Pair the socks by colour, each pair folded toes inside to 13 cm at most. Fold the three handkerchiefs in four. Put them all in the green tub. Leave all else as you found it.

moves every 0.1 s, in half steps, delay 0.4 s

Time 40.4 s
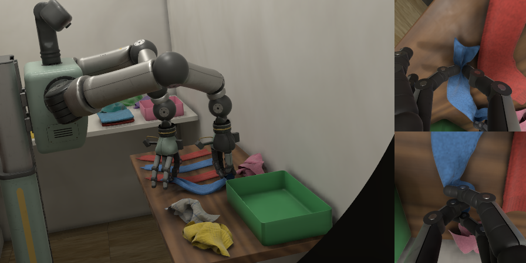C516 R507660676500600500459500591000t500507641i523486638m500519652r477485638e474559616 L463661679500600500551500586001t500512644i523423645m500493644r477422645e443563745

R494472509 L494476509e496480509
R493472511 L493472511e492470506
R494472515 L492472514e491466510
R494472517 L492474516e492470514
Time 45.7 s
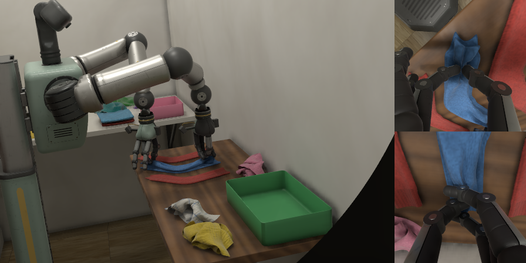C516 R492662731500600500459500591000t500508641i523486638m500519652r477485638e476564665 L440664736500600500549500587001t500512644i523423645m500493644r477422645e429561801

hold
hold
R498498499
hold
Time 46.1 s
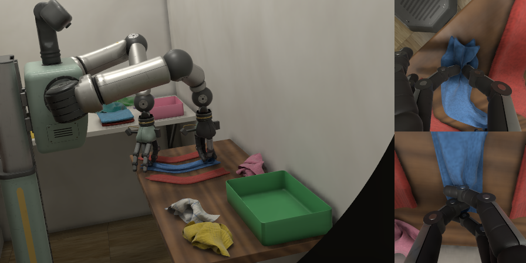C516 R493664732500600500459500591000t500507641i523486638m500519652r477485638e476564666 L439666737500600500549500587001t500512644i523423645m500493644r477422645e429562802

L499500496
hold
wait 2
R500502500t500518485m500467486 L498500499
R502504501t500511491i500504502m500469487r500504502 L498502499t500493498m500510496
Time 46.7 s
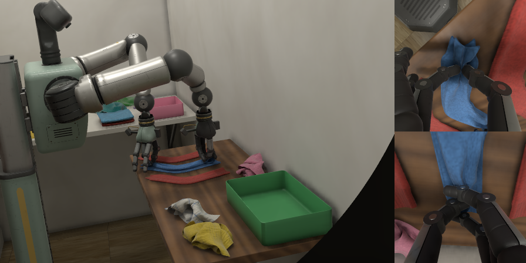C516 R493664732500600500459500591000t500507641i523486638m500519652r477485638e476564666 L439666737500600500548501588001t500512644i523423645m500493644r477422645e429562802

R502504499t500499498i500513506m500479492r500514506 L498502499t500496499i500493497m500506498r500494497
R501504498t500492503i500515508m500483495r500516508 L496502499t500501500i500486493m500499500r500483491
Rt500487503i500516506m500487494r500516506 Lt500507501i500482489m500490502r500480488
Rt500481504i500514503m500490494r500514503 Lt500508501m500489502r500485490
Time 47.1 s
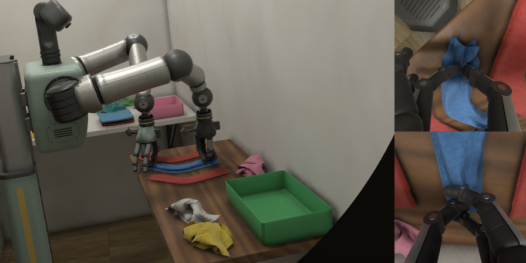C516 R493665732500600500459500591000t500507641i523486639m500519652r477486638e476565666 L439666737500600500548500588001t500512644i523423645m500493644r477422645e430562802

Rt500457508i500497499m500484493r500497499 L498498499t500507501i500488491m500491502r500490492
Rt500466504i500485495m500478492r500485495 Lt500504500
Rt500503492i500482494m500480494r500482494 Lt500501500i500494496m500499500
Rt500518495i500511502m500510503r500510502
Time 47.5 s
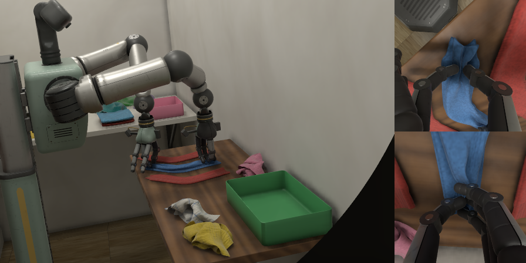C516 R494665732500600500459500591000t500494645i523504646m500510648r477504646e476565666 L439667737500600500548500588012t500516645i523406636m500486646r477403634e430563802

Rt500516496i500519504m500521504r500520504
Rt500506499i500522504m500526504
Rt500499500i500515502m500516502r500514502
Rt500498500m500506501
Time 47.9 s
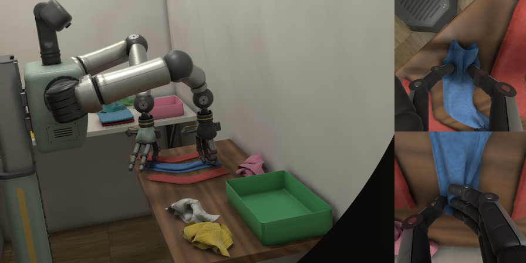C516 R494665732500600500459500591000t500477646i523493642m500494643r477493642e476565666 L439667737500600500548501588019t500520645i523397629m500482647r477398630e430562802

Rt500498500
Lt500502500i500498498m500498500
R498498499t500496500i500504500m500502500r500505500 Lt500503500m500497500
Rr500504500 Lm500497500
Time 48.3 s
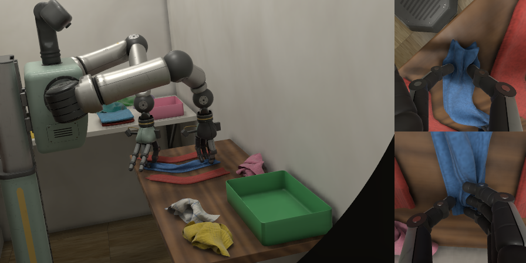C516 R494665732500600500459500591018t500482645i523516647m500518647r477515647e476565666 L439667737500600500548501588019t500519645i523399630m500482647r477398630e430562802

hold
hold
hold
Rt500499500i500501500m500501499r500501500 Lt500502500m500499500
R498498499t500496500i500504500m500503499r500504500 Lt500503500m500497500
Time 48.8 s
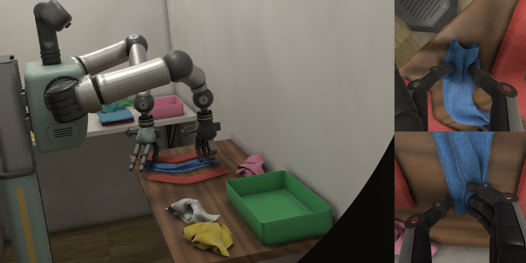C516 R494665732500600500459500591023t500479645i523519646m500520647r477519647e476565666 L439667737500600500548501588025t500522645i523399631m500480647r477398630e430562802

Lt500503500m500497500
hold
Rt500499500m500501500
Rt500496500i500504500m500504500r500504500 Lt500504500m500496500
R498498499t500497500
hold
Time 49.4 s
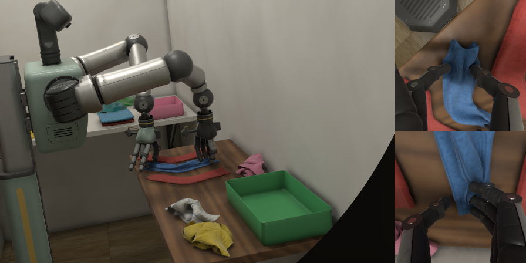C516 R494665732500600500459500591030t500475645i523523646m500523646r477523647e476565666 L439667737500600500548501588031t500525645i523399631m500476647r477398630e430562802

hold
hold
Rt500498500i500502500m500501500r500501500 Lt500501500m500499500
R498498499t500496500i500504500m500503500r500504500 L498496499t500503500m500497500
hold
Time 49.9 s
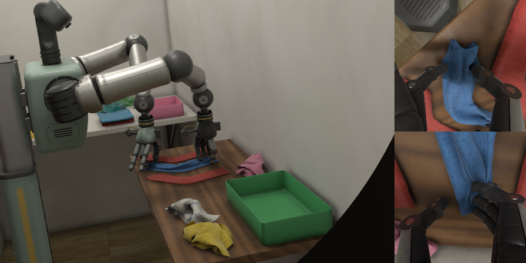C516 R494665732500600500459500591037t500472645i523526646m500527646r477526647e476565666 L439667737500600500548501588038t500529645i523399631m500473647r477398630e430562802

hold
Rr500501500
hold
Rt500499500i500502500m500501500r500501500 Lt500501500m500499500
Rt500497500i500504500m500503500r500503500 Lt500504500m500497500
R498496499
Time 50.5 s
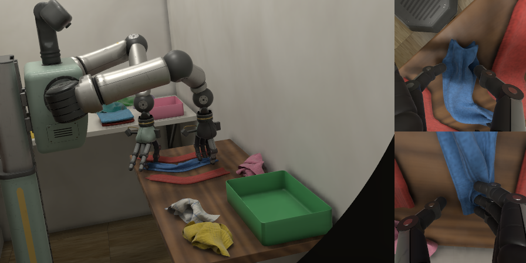C516 R494665732500600500459500591044t500468645i523530646m500530647r477530647e476565666 L439666737500600500548501588044t500532645i523399631m500470647r477398630e429562802

hold
hold
Rr500501500 Lm500499500
Rt500498500i500501500m500501500r500502500 Lt500501500m500498500
Rt500496500i500504500m500503500r500504500 L499498498t500503500m500496500
Rm500503500
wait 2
R498496499t500496500i500504500m500503500r500504500 L498496499t500504500m500497500
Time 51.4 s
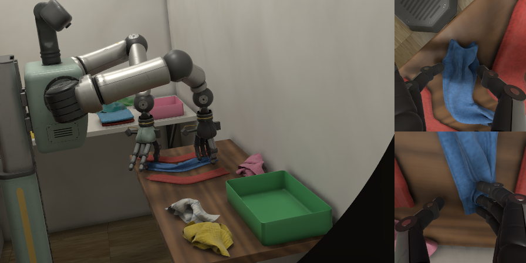C516 R494665733500600500459500591050t500465645i523533646m500533647r477533647e476565666 L439666737500600500548501588051t500535645i523399631m500466647r477398630e429562802

Rm500503500
hold
Rr500501500
R499494498t500498500i500502500m500502500r500502500 L498496499t500502500m500498500
R499488498 L498494499
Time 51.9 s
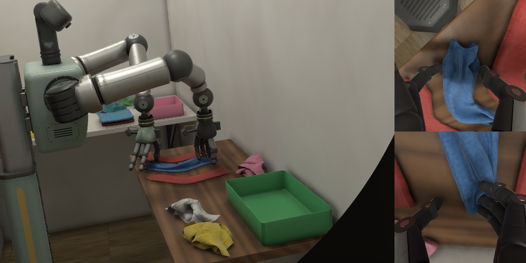C516 R494664733500600500459500591058t500461645i523537646m500537647r477537647e476565666 L439666737500600500548501588058t500539645i523399631m500463647r477398630e429562802

R499480498t500497500i500503500m500503500r500503500 L498490499t500502500m500498500
R499476498t500498500i500502500m500501500r500501500 L496488501
R501474498t500496500i500504500m500503500r500504500 L494486500t500502500m500498500e495486503
R501470498t500498499i500502500m500501500r500502500 L494486500
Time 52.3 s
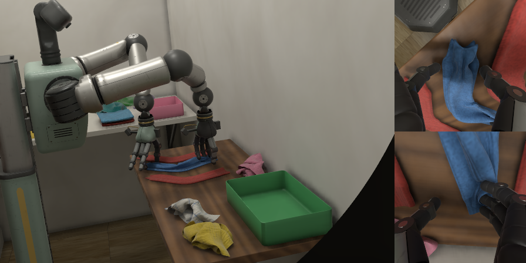C516 R494663733500600500459500591063t500459645i523539646m500540646r477540647e476564666 L439665737500600500548501588063t500541645i523399631m500460647r477398630e429562802

R501468498t500496500i500504500m500504500r500504500 L496486501t500502500m500498500
R499472498e494480500 L496486501t500502500
R499480498
hold
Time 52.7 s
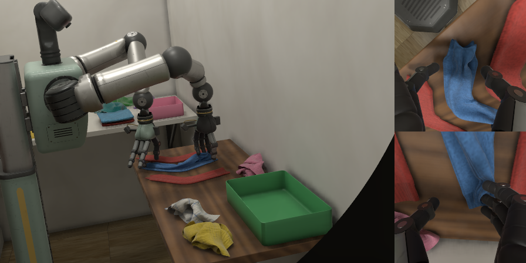C516 R494658732500600500459500591069t500456645i523543646m500542647r477543647e475561665 L438663738500600500548500588066t500543645i523399631m500459647r477398630e428559802

hold
hold
R501498490t500499500m500501500r500501500 L496498499t500498500i500499499m500503500
R501496480i500501500 L494498500t500494500i500501500m500509499r500503502
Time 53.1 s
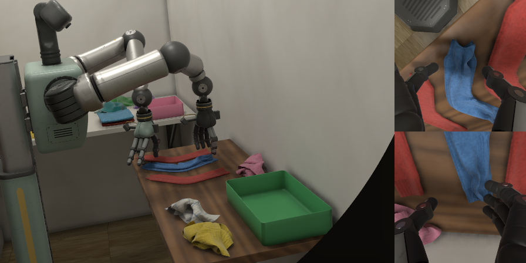C516 R494654732500600500459500591074t500453645i523545646m500545647r477545647e475558665 L438661738500600500548501588069t500544645i523399631m500458647r477398630e427558803

R504492470m500501500r500501500 Lt500497500i500498498m500503500r500499499
R505492464t500498499i500502500m500502500r500502500 L494500500t500497500i500497498m500503500r500499499
R507492458 L493502502t500493499i500498498m500508499r500502501
R507492456t500498500 L493502502t500497500i500497497m500503500r500499499
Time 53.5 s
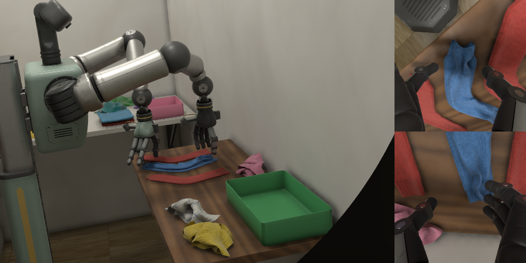C516 R494654730500600500459500591075t500453645i523545646m500545647r477545647e475558663 L438661738500600500548501588064t500543645i523400632m500461647r477399630e427558803

R508490453i500502500m500502500r500502500 L494502500t500495500m500503500
R509490451m500501500r500501500 L494502500t500498500i500499499m500503500r500498499
R507490448t500498500i500502500m500502500r500502500 L496502501t500494500i500503503m500509499r500502502
R507488448t500499500m500501500r500501500 L496502501t500498500i500499500m500502500r500500501
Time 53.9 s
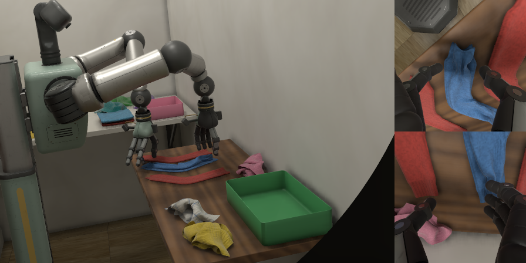C516 R496652722500600500459500591078t500451645i523547646m500547647r477547647e476557655 L437662739500600500548501588052t500537645i523399631m500467646r477400631e427558804

R510488447t500498500i500502500m500502500r500502500 L496504501t500495500m500503500
R510490447t500499500i500501500m500501500r500501500e497488458 L496504501t500495500m500502501r500499499
R507490448t500498500i500502500m500502500r500502500 L498504499
R507488450i500501500m500501500r500501500 L498506499t500499500m500501500
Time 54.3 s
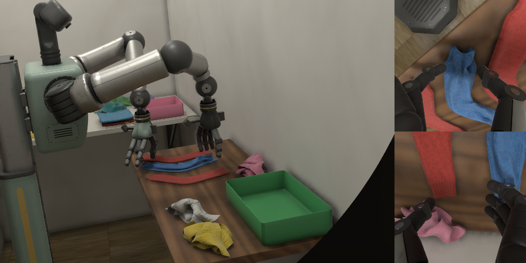C516 R498650711500600500459500591081t500450645i523549646m500548647r477548647e477555645 L436662739500600500548501588044t500534645i523399630m500472646r477398630e427559804

R506490452t500497500i500502500m500503500r500503500 L498508499t500496499i500500499m500506498r500499499
R507490456t500499500i500501500m500501500r500501500 L498508499t500499500i500499499m500501500r500498498
R506490460t500498500i500502500m500502500r500502500 L498506499t500499500m500501500
R505492464t500499500m500501500r500501500 L498506499t500496499i500498498m500506499r500499499
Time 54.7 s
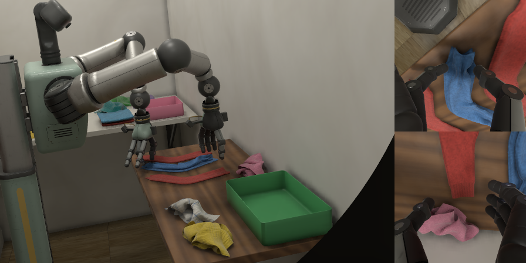C516 R500648699500600500459500591084t500448645i523550646m500550647r477550647e476553635 L436664739500600500548501588038t500530645i523399630m500474646r477400631e427560804

R504494470t500498500i500502500m500502500r500502500 L498506499t500501500i500497497m500499500r500497498
R504494476 L498504499t500496499i500498498m500505499r500498498
R501496488 Lt500500501i500496496m500496501r500497497
hold
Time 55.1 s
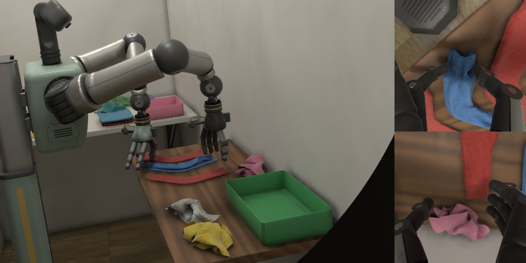C516 R502647691500600500459500591087t500447645i523552646m500552647r477552647e474553627 L436665739500600500548500588033t500528644i523400632m500477646r477400632e428561804

R498498499 Lr500499499
R498498499
hold
hold
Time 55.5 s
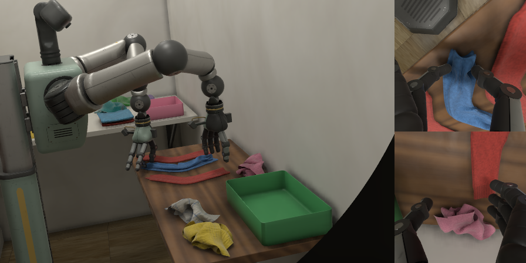C516 R503646688500600500459500591089t500446645i523553646m500553647r477553647e474552624 L436666739500600500548500588033t500527645i523401632m500476646r477398629e428562804

L498500501
L498502501
L498504499
L498504499
L498502499
L498502499
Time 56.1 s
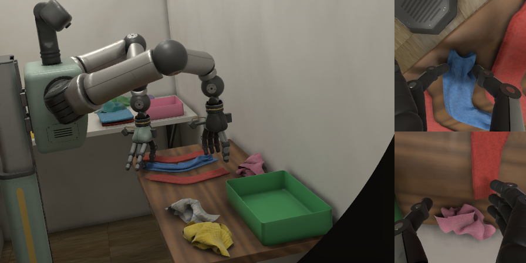C516 R503646688500600500459500591089t500446645i523553646m500553647r477553647e474552624 L436666739500600500548500588035t500527645i523401632m500475646r477398629e428562804

L498504499
L498504499
L498504499t500499500i500497497m500501500
Lt500495499i500498498m500506499r500502502
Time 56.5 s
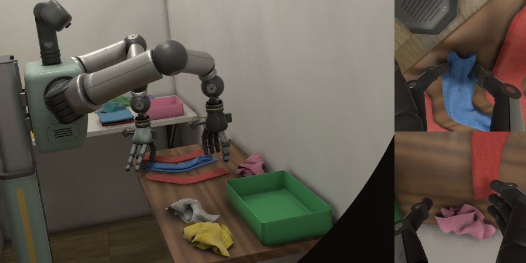C516 R503646688500600500459500591089t500446645i523553646m500553647r477553647e474552624 L436667739500600500548500588035t500527645i523401632m500475646r477398629e428563804

L498504501t500492498i500501501m500510498r500506505
Li500504503r500506505
L498502499t500493498i500506504m500507498r500506505
Lt500496500i500505504m500502500r500506505
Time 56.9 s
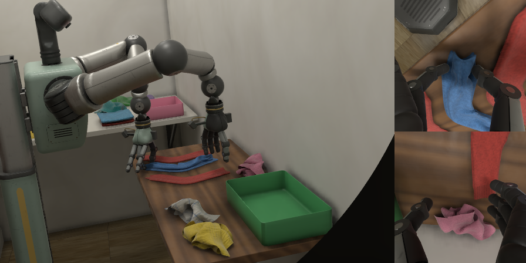C516 R503646688500600500459500591089t500446645i523553646m500553647r477553647e474552624 L436668739500600500548500588033t500527645i523401633m500476646r477398629e428563804

Li500505503m500500501r500507505
L496502499t500499501i500503502m500498501r500503502
Li500499499m500498501r500499499
Lt500500501i500498498r500499499
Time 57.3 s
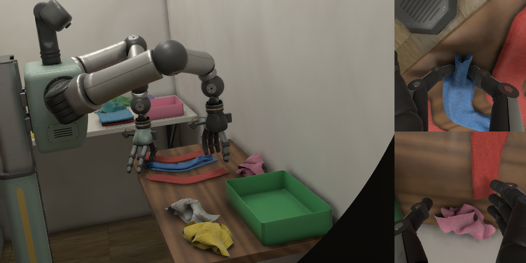C516 R503646688500600500459500591089t500446645i523553646m500553647r477553647e474552624 L436668739500600500548500588017t500520643i523407637m500485644r477405635e428563804

Li500497498m500498501r500499499
Lt500501500i500494496m500497501r500495496
Lt500501501i500491493r500491493
Li500492493r500491493
L496502499t500501501
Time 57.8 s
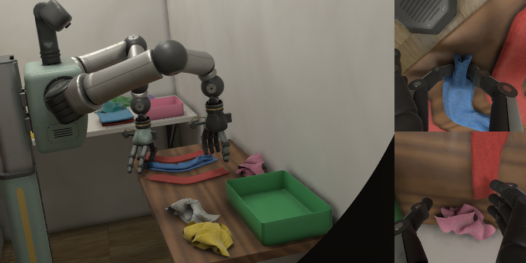C516 R503646688500600500459500591089t500446645i523553646m500553647r477553647e474552624 L436668739500600500548500588018t500520644i523408637m500484645r477408637e429563804

Lt500498500i500497497m500503500r500499499
Lt500495498i500501500m500508498r500505504
Li500504503r500506505
Lt500495498i500505504m500506498r500506505
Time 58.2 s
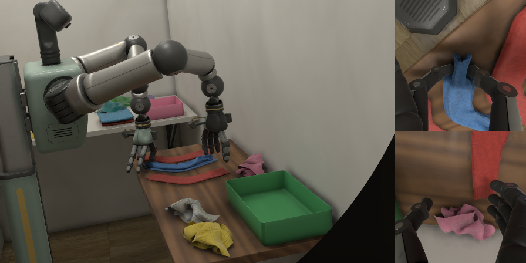C516 R503646688500600500459500591089t500446645i523553646m500553647r477553647e474552624 L436668739500600500548500588020t500520644i523402633m500483645r477398630e429563804

Lt500496499i500503502r500506505
Li500502501m500503500r500507505
L498502501t500497500i500502501r500507505
Li500504502
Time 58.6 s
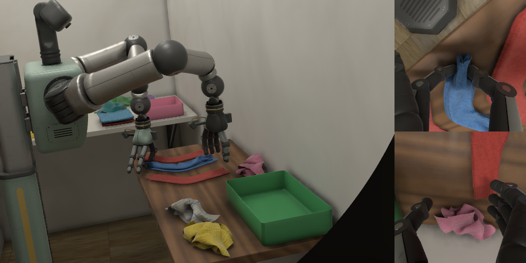C516 R503646688500600500459500591089t500446645i523553646m500553647r477553647e474552624 L436668739500600500548500588008t500516643i523409638m500490644r477404635e429564804

L498502499t500497500i500505503m500503499r500505503
Li500505503r500503502
L498504499i500505502m500502499
Lt500497500i500503501m500503499r500501501
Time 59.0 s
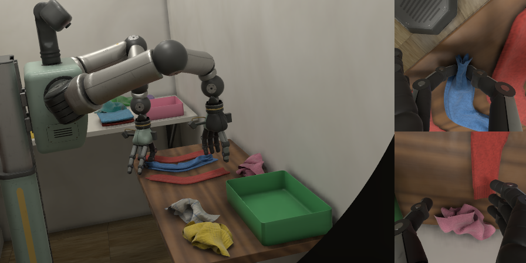C516 R503646688500600500459500591089t500446645i523553646m500553647r477553647e474552624 L436668739500600500548500588006t500515643i523412640m500491644r477411640e428564804

L498502499i500503501
Li500504502m500504499r500499499
Lt500497500r500498498
hold
hold
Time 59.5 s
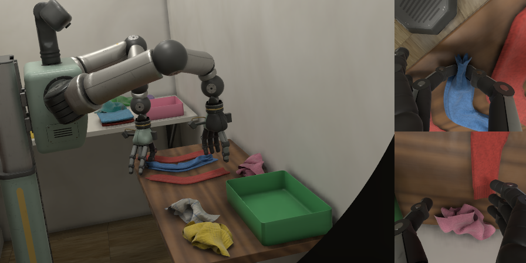C516 R503646688500600500459500591089t500446645i523553646m500553647r477553647e474552624 L436668739500600500548500588005t500514643i523418643m500491644r477414642e429564804

Lt500496499m500505498
Li500501500
L496502499
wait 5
L499494498499500502500
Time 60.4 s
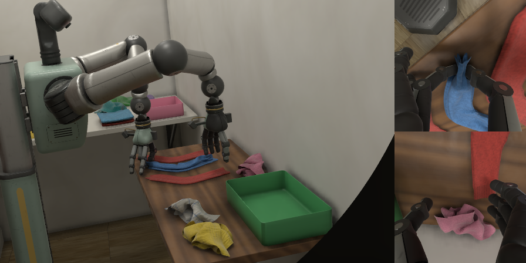C516 R503646688500600500459500591089t500446645i523553646m500553647r477553647e474552624 L436668739500600500548500588005t500514644i523423645m500491644r477416643e428563804

L501488496500500506500
L505480497500500508500
L505476497500500508500
L509472496501500511500
L514472495501500513500
L519476492501500513500
L519480492503500513500e509472471
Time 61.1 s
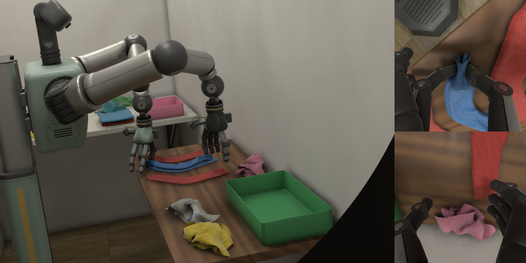C516 R503646688500600500459500591089t500446645i523553646m500553647r477553647e474552624 L437665738495600500548503588005t500513644i523423645m500491644r477416643e428561803

L523482491503500513500e512464462
L527482491502500515500e514476462
L531486492502500515500e518490463
L535490493502500515500
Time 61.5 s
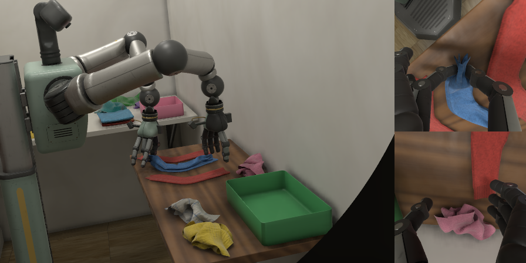C516 R503646688500600500459500591089t500446645i523553646m500553647r477553647e474553624 L440660737486599501548506588005t500513644i523423645m500491644r477416643e430557799

L535492491501500513500
L534494490501500511500e516490455
L529496493502500509500e515486452
L524496494502500507500e513492458
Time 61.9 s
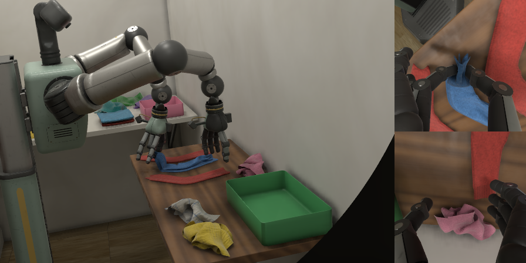C516 R503646688500600500459500591089t500446645i523553646m500553647r477553647e474552624 L446657735475597503547509588005t500513644i523423645m500491644r477416643e433554791

L513498497501500504500e507494475
Le503498490
hold
hold
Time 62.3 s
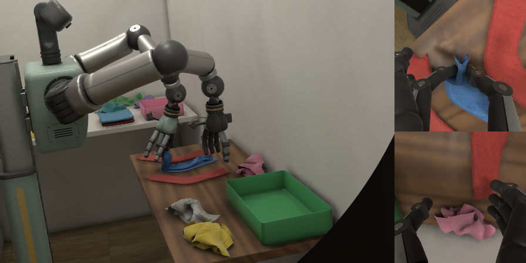C516 R503646688500600500459500591089t500446645i523553646m500553647r477553647e474552624 L453656733467594504546512588005t500513644i523423645m500491644r477416643e436552782

hold
hold
L498498501
hold
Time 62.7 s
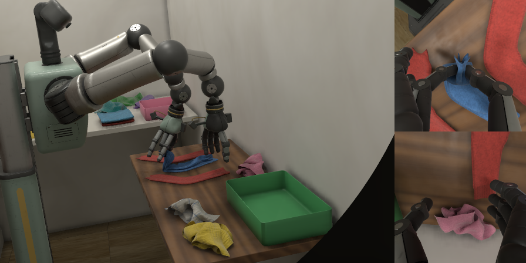C516 R503646688500600500459500591089t500446645i523553646m500553647r477553647e474552624 L455656733466594504546512588005t500513644i523423645m500491644r477416643e436551781

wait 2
L504500501499500502500
L511500499499500504500
L517502496498500506500
L522504495500500508500
L524504496499500510500
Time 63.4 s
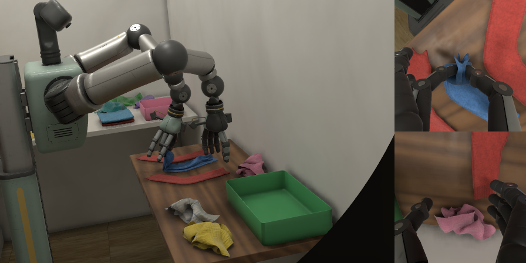C516 R503646688500600500459500591089t500446645i523553646m500553647r477553647e474552624 L455656733466594504546512588005t500513644i523423645m500491644r477416643e436551780

L526504496499500510500
L525506498499500510500
L523510498500500508500
L521510497498500508500
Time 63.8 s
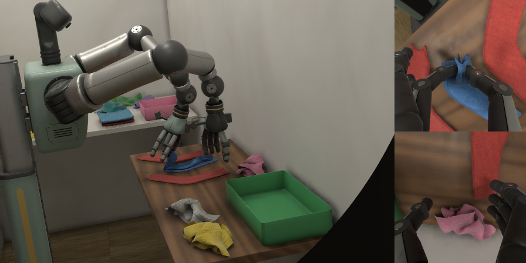C516 R503646688500600500459500591089t500446645i523553646m500553647r477553647e474552624 L459656732461592504545515588005t500513644i523423645m500491645r477416643e439553774

L521510499498500508500
L516512500498498506500
L515512500499498504500
L510510501499500504500
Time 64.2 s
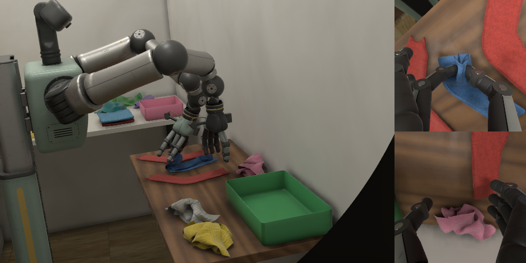C516 R503646688500600500459500591089t500446645i523553646m500553647r477553647e474552624 L465658732454589503543519588005t500513644i523423645m500491645r477416643e442557764

L506508500
L502504501499500502500
hold
hold
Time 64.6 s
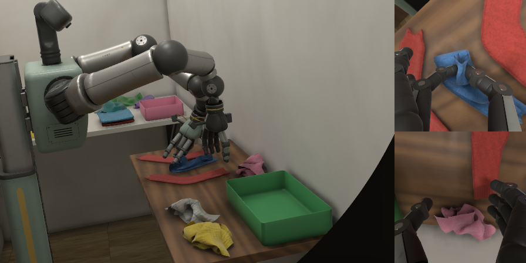C516 R503646688500600500459500591089t500446645i523553646m500553647r477553647e474552624 L469661731450586502542522588005t500513644i523423645m500491645r477416643e443561757

hold
hold
L491500502
L484500504
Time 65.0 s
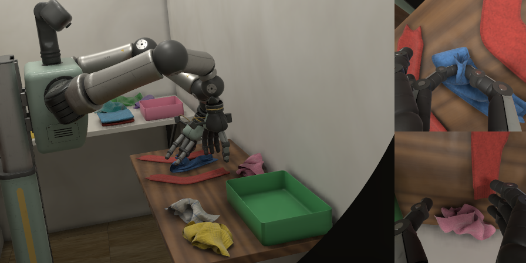C516 R503646688500600500459500591089t500446645i523553646m500553647r477553647e474552624 L470662731448586502542523588005t500513644i523423645m500491645r477416643e443562755

L484500504
L486500505
L489500503
L491500502r500495497
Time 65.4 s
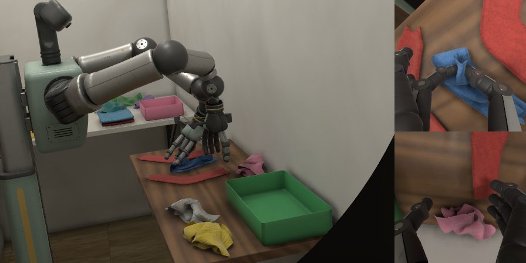C516 R503646688500600500459500591089t500446645i523553646m500553647r477553647e474552624 L469662731448586502541523588005t500513644i523423645m500491645r477416643e443562757

Lt500499500i500493497m500503500
Lt500502501i500483491m500497501r500490493
Lt500504501i500481489m500494501r500487491
Lt500505501i500485490m500493501
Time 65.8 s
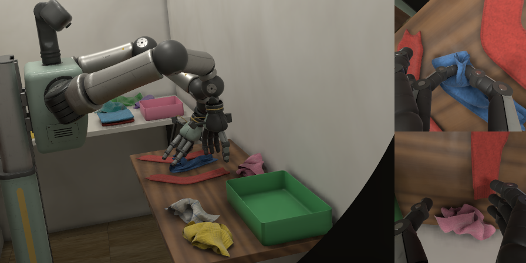C516 R503646688500600500459500591089t500446645i523553646m500553647r477553647e474552624 L467662732448586502542523588005t500513644i523423645m500491645r477416643e443561759

Li500490492r500491493
hold
Lt500504500i500497497m500496500
Li500497497m500497500r500496496
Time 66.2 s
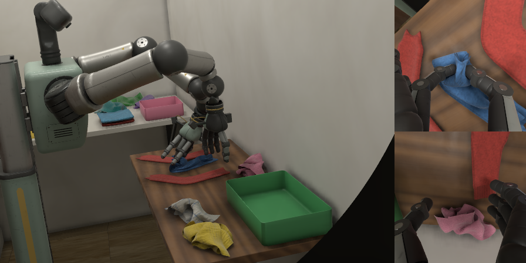C516 R503646688500600500459500591089t500446645i523553646m500553647r477553647e474552624 L467662732448586502542523588013t500516645i523403634m500485646r477406636e443561759

Li500496497
Lt500502500m500499500r500496496
Lt500504500i500498498m500497500r500496496
Lm500497500r500493494
L498498501
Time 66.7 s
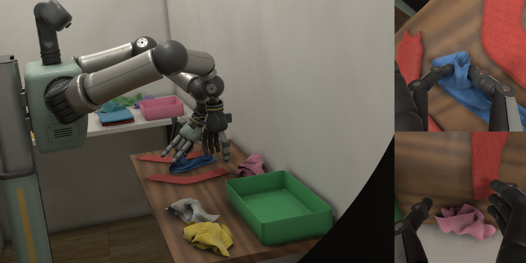C516 R503646688500600500459500591089t500446645i523553646m500553647r477553647e474552624 L467662732448586502542523588022t500520645i523400632m500481646r477402633e443561759

Lm500498500r500496496
L498496501t500504500m500496500r500499499
L496496501t500502500m500498500
L496496501t500505500m500495500
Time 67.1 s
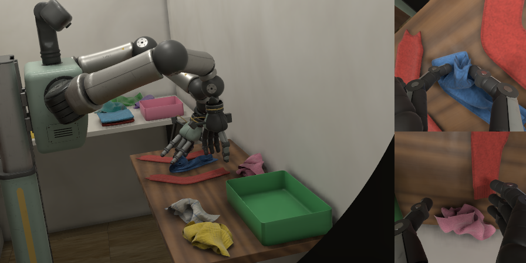C516 R503646688500600500459500591089t500446645i523553646m500553647r477553647e474552624 L467662732448586502542523588028t500524645i523398629m500478646r477400631e443561759

L498496501t500502500m500498500
L498494501t500505500m500496500
L498490501t500502500m500499500
L497486503t500505500m500496500
